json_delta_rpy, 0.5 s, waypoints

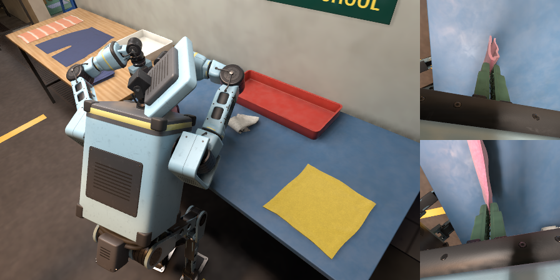R 390 50 156, 1 0 -100, 95 -31 0, 4. L 468 270 156, -1 0 -100, 95 -32 -1, 4. Base. Camera -471 -659 945, 61 38 -70, 44 -89 -11

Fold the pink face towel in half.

{"right": {"position": {"x": 41.4, "y": -13.9, "z": -40.3}, "rotation": {"roll": 2.7, "pitch": 8.5, "yaw": 0.2}, "grip": 0.00}, "left": {"position": {"x": 42.3, "y": -14.7, "z": -41.1}, "rotation": {"roll": 3.3, "pitch": 8.9, "yaw": 0.3}, "grip": 0.00}, "base": {"forward": -0.1, "left": 0.0, "turn_left": 0.0}}
